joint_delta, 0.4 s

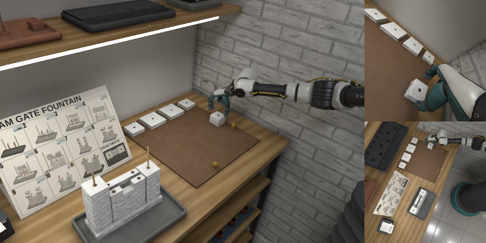R joints 7 62 53 50 -43 23, 343 -781 874, 0 0 -100, 66 -75 0, 67, tips 15 6 124, 24 88 125, 6 88 125, -10 40 66, -21 39 60. Torso joints 390. Base. Camera 631 341 1575, -9 -82 -56, -100 7 6

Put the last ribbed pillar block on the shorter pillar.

R546465445480515456501t500500500i500500500m500500500r500500499l501500500 B500500500
